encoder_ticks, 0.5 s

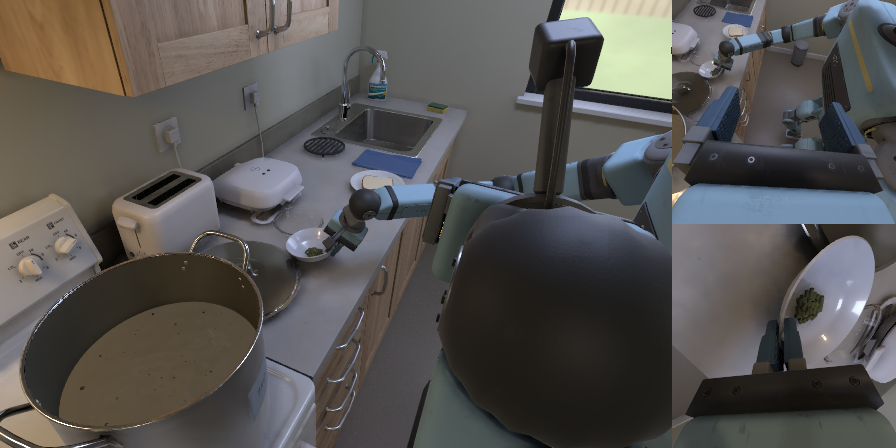R joints 45 33 -55 90 -143 75 -50, 691 -234 59, 44 3 -90, 90 7 44, 6. L joints 49 40 8 135 -56 89 -1, 325 254 558, 2 -94 -35, -100 -1 -3, 94. Torso joints 438. Camera 354 532 720, 33 -75 -57, -91 -42 3
2559,2424,1424,3067,420,2900,1483,6,2604,2499,2144,3585,1407,3055,2033,94,438

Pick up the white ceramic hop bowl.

2652,2426,1451,3142,487,3036,1495,0,2603,2499,2145,3585,1407,3055,2033,94,438
